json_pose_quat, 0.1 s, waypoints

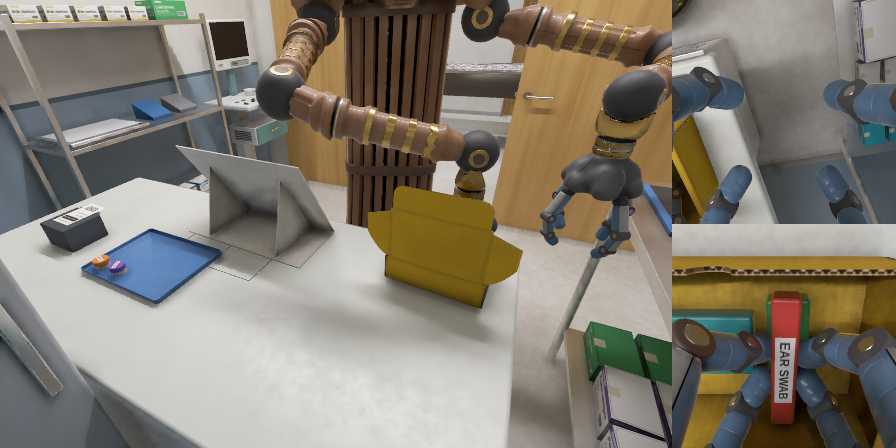R 608 136 41, 0 0 -100, 94 34 0, 23, tips 0 -23 176, 20 4 176, 3 20 176, -21 -3 176. L 604 375 139, 0 0 -100, -21 98 0, 89, tips 0 54 179, 55 0 179, 0 -54 179, -55 0 179. Base. Camera 1256 -55 549, -85 -11 -52, -11 99 -4
{"right": {"position": [0.608, 0.136, 0.041], "rotation": [0.001, 0.573, 0.820, 0.001], "gripper": 0.023, "thumb": [0.000, -0.023, 0.176], "index": [0.020, 0.004, 0.176], "middle": [0.003, 0.020, 0.176], "ring": [-0.021, -0.003, 0.176]}, "left": {"position": [0.604, 0.375, 0.139], "rotation": [0.001, -0.106, 0.994, 0.000], "gripper": 0.089, "thumb": [0.000, 0.054, 0.179], "index": [0.055, 0.000, 0.179], "middle": [0.000, -0.054, 0.179], "ring": [-0.055, 0.000, 0.179]}, "base": [0.000, 0.000, 0.000]}

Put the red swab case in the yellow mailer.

{"right": {"position": [0.607, 0.136, 0.041], "rotation": [-0.001, 0.572, 0.820, -0.002], "gripper": 0.007, "thumb": [0.001, -0.014, 0.171], "index": [0.010, -0.002, 0.171], "middle": [-0.002, 0.010, 0.171], "ring": [-0.010, 0.002, 0.170]}, "left": {"position": [0.604, 0.375, 0.138], "rotation": [0.001, -0.107, 0.994, 0.001]}}
